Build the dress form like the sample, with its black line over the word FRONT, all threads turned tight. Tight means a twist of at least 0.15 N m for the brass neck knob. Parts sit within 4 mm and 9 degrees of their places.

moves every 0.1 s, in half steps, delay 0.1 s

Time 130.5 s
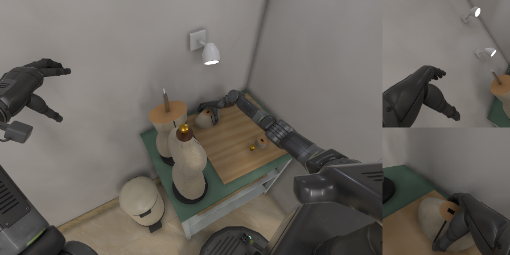C553 R516721438471593476426495568096t515487621i521610621m504612621r488614618l472611598e586667367 L420581339509582557487557419096t515512623i521394624m504394625r487393622l472396602e443610250

R502496494
R512496475500502500500
R521498453500504500500
R528498436500506500500
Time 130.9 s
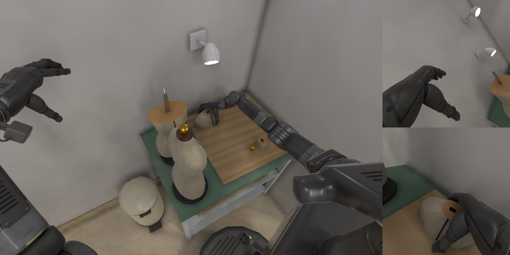C553 R518721435471593477427495568096t515481619i521613620m504613622r488614618l472611598e590669366 L420581339509582557488557419096t515512623i521394624m504394625r487393622l472396602e443610250

R531498430500506500500
R529498428500506500500i500499500
R527498428
R527498428498504502500
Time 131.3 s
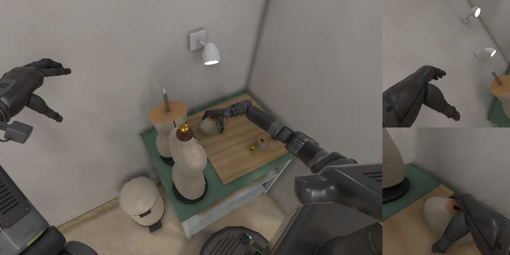C553 R524721421470593478430494572096t515481619i521613620m504613622r488614618l472611597e608676360 L420580339509582557487557419096t515512623i521394624m504394625r487393622l472396602e443610250

R529498428498506502500
R529498430500506500500
R529498430500504500500
R529498428498504500500
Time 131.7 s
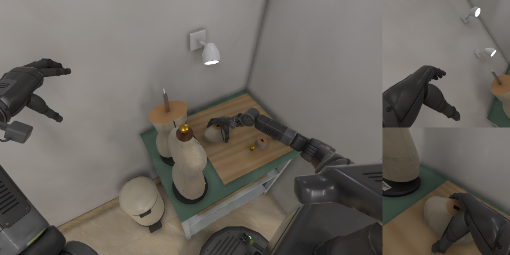C553 R529721406469593480433494574096t515481619i521612620m504613622r488614618l472611597e622678353 L420581339509582557487557419096t515512623i521394624m504394625r487393622l472396602e443610250

R528500432498506500500
R526500440m499500500
R521498447500504500500
R512498469
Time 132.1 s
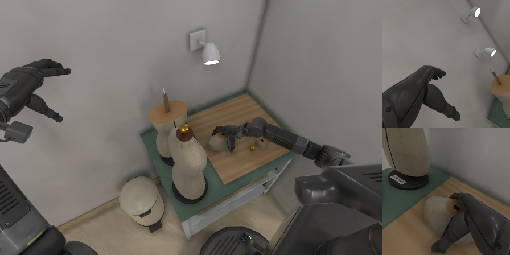C553 R535722393468593480436494577096t515481619i521612620m504614622r488614618l472611597e633678345 L420581339509582557488557419096t515512623i521394624m504394625r487393622l472396602e443610250

R503498488
hold
hold
hold
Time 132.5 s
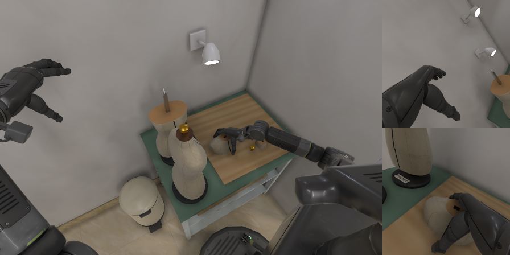C553 R536722391468593481437494577096t515481619i521612620m503614622r488614618l472611597e636679343 L420581339509582557488557419096t515512623i521394624m504394625r487393622l472396602e443610250

hold
R508496476m501500500
R513498457500502500500
R518500441500504500500
R518498439500506500500
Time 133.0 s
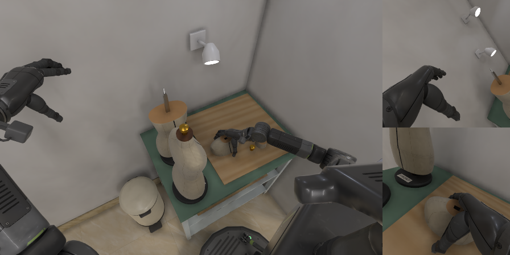C553 R537722387468593481437494577096t515481619i521613620m504614621r488614618l472611597e638679340 L420581339509582557487557419096t515512623i521394624m504394625r487393622l472396602e443610250

R520498437500506500500
R522498439500504500500
R522500439
R522500439500502500500
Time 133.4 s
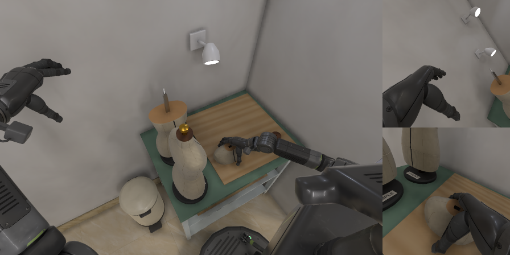C553 R541721374467593482440494580096t515481619i521613620m504614621r488614618l472611597e644680331 L420581339509582557488557419096t515512623i521394624m504394625r487393622l472396602e443610250

R524500439
R526498440498502500500
R526498442
R526500444
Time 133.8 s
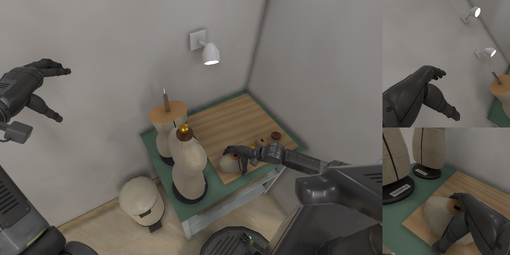C553 R546722362467593483441494581096t515481619i521613620m504614621r488614618l472611597e650680320 L420581339509582557488557419096t515512623i521394624m504394625r487393622l472396602e443610250

R523500447500502500500
R521500453
R517498461
R514498471
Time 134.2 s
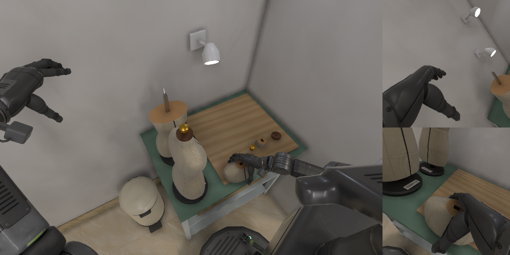C553 R551722351466593483442494581096t515481619i521613620m504614621r488614618l472611597e654678309 L420580339509582557487557419096t515512623i521394624m504394625r487393622l472396602e443610250

hold
R502500496
hold
hold
